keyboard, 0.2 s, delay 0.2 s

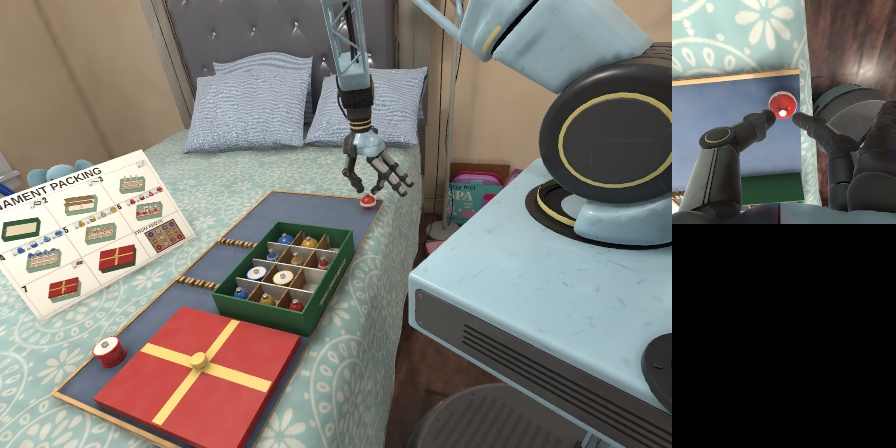R 38 484 948, 2 100 -2, 87 -3 -49, 22, tips 0 -24 176, 30 123 158, 0 21 178, -30 124 157. Base. Camera 570, -6 54 84, 99 12 0

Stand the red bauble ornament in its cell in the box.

> f2 z3
